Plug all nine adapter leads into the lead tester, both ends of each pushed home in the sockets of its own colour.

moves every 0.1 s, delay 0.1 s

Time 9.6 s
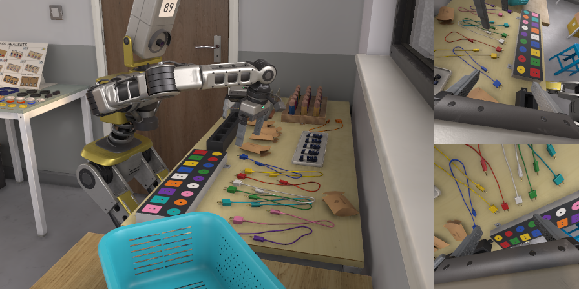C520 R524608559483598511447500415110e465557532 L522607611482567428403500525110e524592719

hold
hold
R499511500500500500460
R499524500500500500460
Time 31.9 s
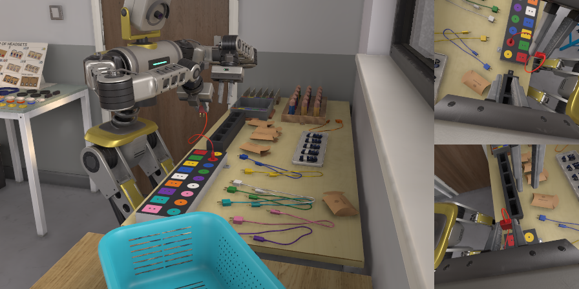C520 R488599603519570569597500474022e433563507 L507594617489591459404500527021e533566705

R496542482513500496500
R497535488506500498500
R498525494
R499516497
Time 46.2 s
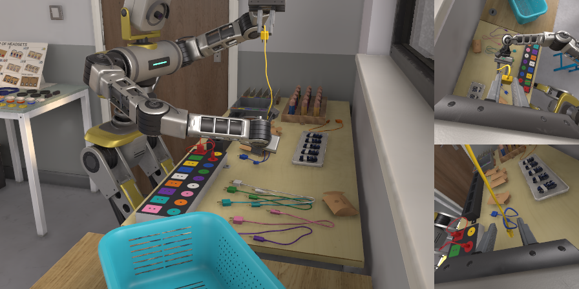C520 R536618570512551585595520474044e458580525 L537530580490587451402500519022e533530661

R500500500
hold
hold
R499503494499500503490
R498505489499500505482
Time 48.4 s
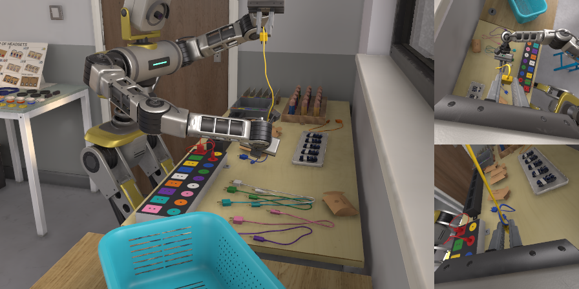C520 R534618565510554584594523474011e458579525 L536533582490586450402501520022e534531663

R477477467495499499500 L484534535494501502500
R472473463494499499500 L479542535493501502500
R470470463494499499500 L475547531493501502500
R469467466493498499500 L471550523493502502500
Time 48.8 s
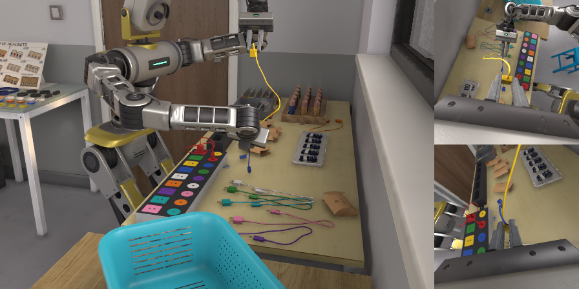C520 R523608551510560579594520474011e448573516 L528548596489580442402501521022e538545682

R469464470491498498500e471474482 L467551515494502502500
R469461476489498498500 L464551506494502502500
R468459482488498499500 L463550498494502502500
R469457490487498499500 L463548491494501502500
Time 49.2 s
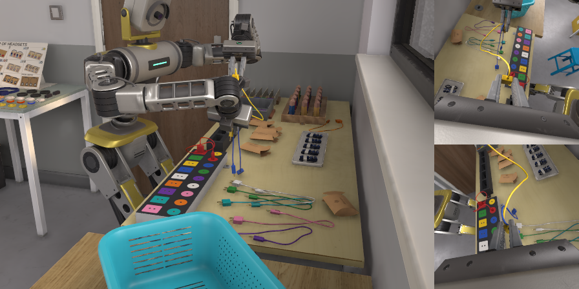C520 R510592539510570570596513474011e435563508 L514570601485574435403501523022e536560699

R470455498486498499500 L462547485495501502500
R473454508485499499500 L462544479495501501500
R476455518485499500500 L462542473496501501500
R480459526486499500500 L463538468496501501500
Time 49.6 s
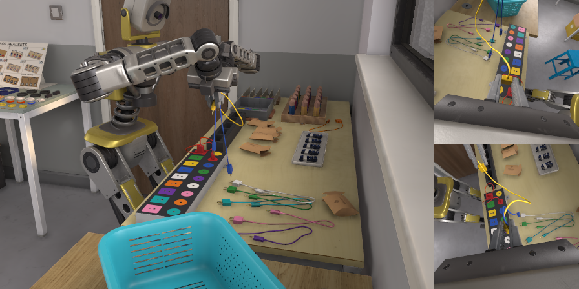C520 R497573540510584554596506473011e425552505 L498590594482569429403500524022e535571698

R485464531487499500500e504471506 L465536464497501501500
R490471530489499500500 L469536463498501500500
R493478526491500500500 L474538467498501500500
R496486519495500500500 L484538477e489527480
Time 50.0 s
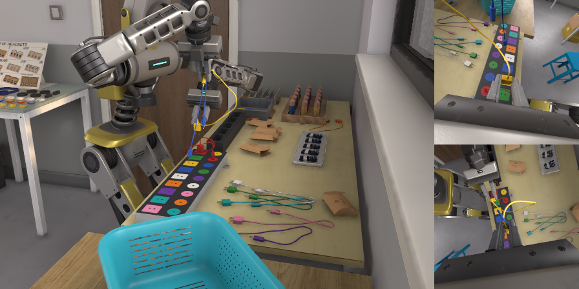C520 R492558552509592537596501474011e426540507 L483605579480566427404500526022e535585678

R498491512497500500500 L493535488e490520494
R499496506 L499527495e493513501
L500518499
L501509500
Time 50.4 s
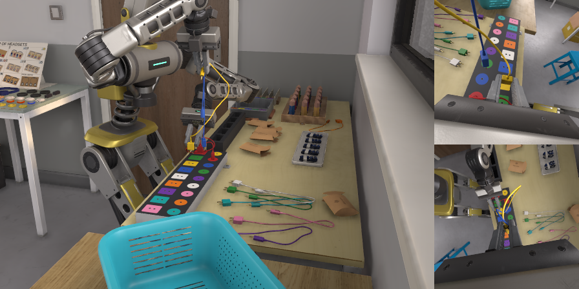C520 R491555557509594533596500473011e428536509 L479619574480565427404500527022e531595673

hold
hold
hold
hold
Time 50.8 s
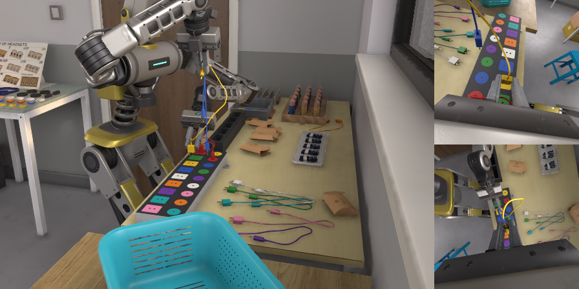C520 R491555557509594533596500473011e428536509 L480620574480565427404500527022e530596674

hold
hold
hold
hold
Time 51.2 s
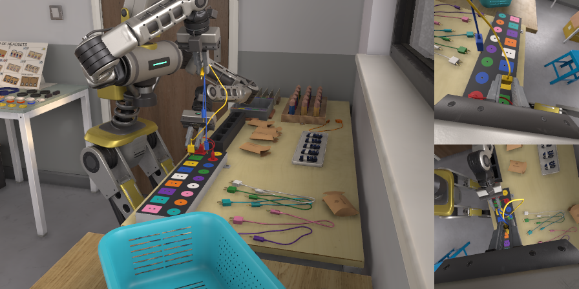C520 R491555557509594533596500473011e428536509 L480620574480565427404500526022e530596674

L501504498
L501508496
L500510496
L499510496
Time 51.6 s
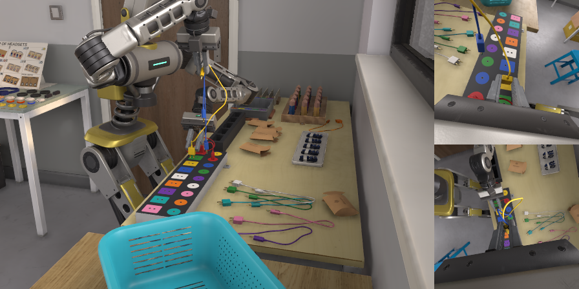C520 R491555557509594533596500473011e428536509 L480622573480565427404500526022e530596674

L499509497
L499508497
L499506498
L499506499
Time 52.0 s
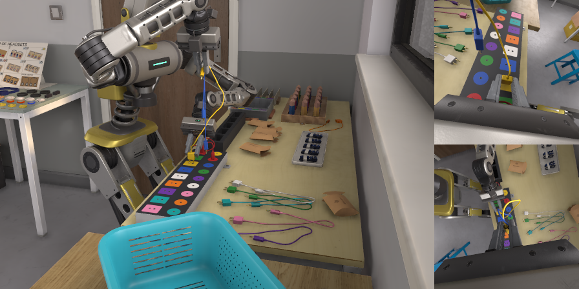C520 R491555557510594533596500473011e428536509 L480625572480565426404500527022e528599673

L500508500
L501508501
hold
hold
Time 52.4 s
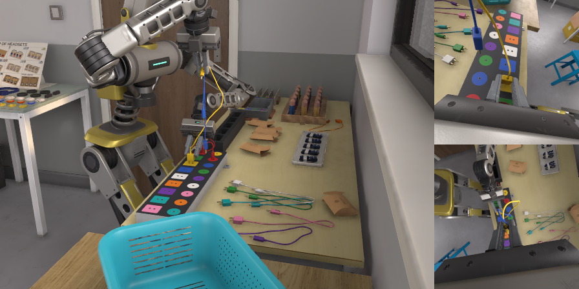C520 R491555557510594533596500473011e428536509 L479627571480564426404500527022e528600673

hold
L502508502
L502510502
L502512503
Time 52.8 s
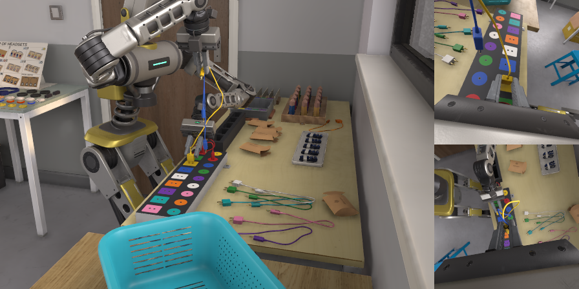C520 R490555557510594533596500473011e428536509 L479627571479563425404500527022e528600674

L502513503
L502516502
L502519502
hold
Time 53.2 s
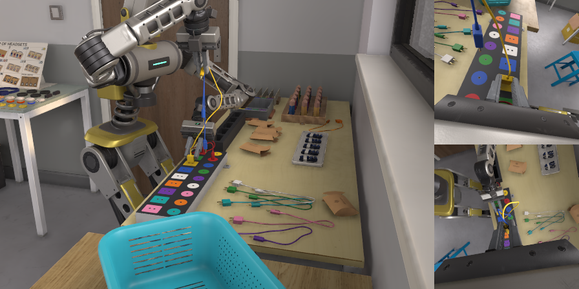C520 R490555557510594533596499473011e428536509 L479628572479562424404501527022e527601675

L502518502
L502518502
hold
L502514502
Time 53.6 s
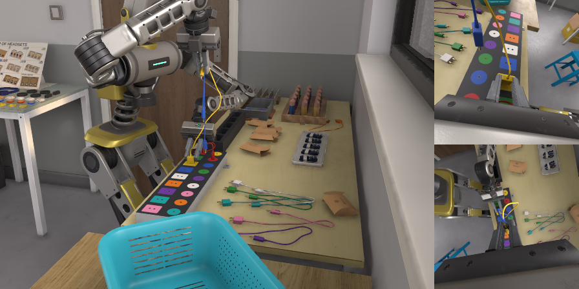C520 R490555557510594533596500473011e428536509 L479629571479562424404501527022e527601675

L502509501
L501504501
L501500501
L501497501e504494496
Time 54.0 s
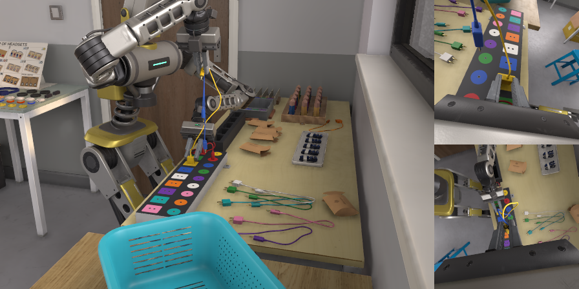C520 R491555556510594533596500473011e428536509 L479629571480564426404500527022e527601674

L501496501
hold
hold
L501497501500499500511
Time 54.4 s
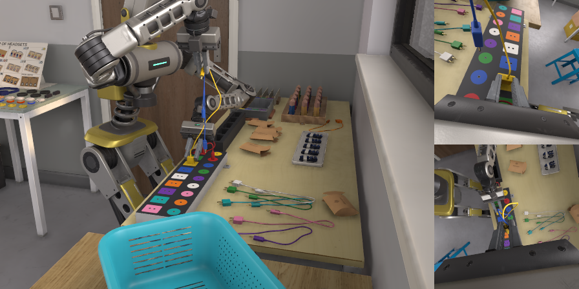C520 R491555556509594533596500473011e428536509 L479629571480565427404500527022e527600673

hold
L501499502
hold
R500500500
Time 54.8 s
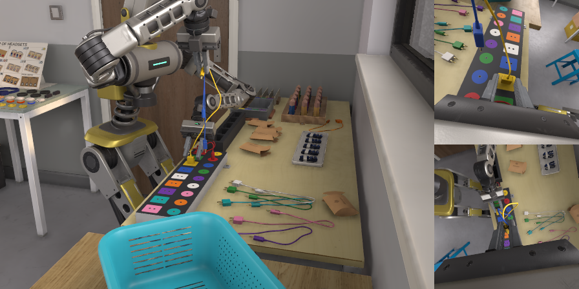C520 R491555557510594533596500473011e428536509 L479628572480565426403500526033e527600674

hold
hold
hold
R502502506 L502491506
R503505512 L504480514500501500500
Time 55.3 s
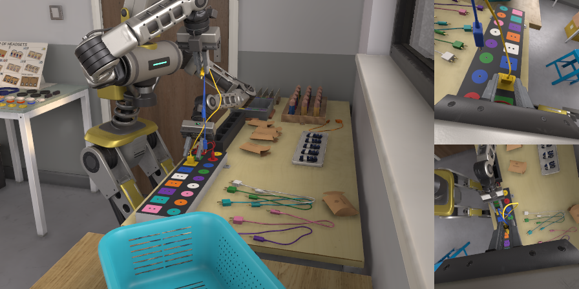C520 R491555557509594533596500473011e428536509 L479628572480565426403500526033e527600674

R505509520 L507471526501503500500
R507512526499500500500 L510468536501507500500
R509515533 L512471545502512499500
R511518540 L514476551503516499500
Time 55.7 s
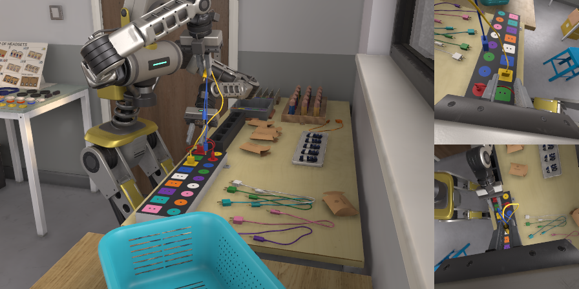C520 R493558564509594532596500473011e432536510 L482617582477566428405500531033e532591683

R513521547500500501500 L514479553503517499500
R514523552499500500500e535495520 L515480554503518499500
R515526555e536495524 L515480554503518498500
R515529554501500499500e535500524 L514480554503518498500
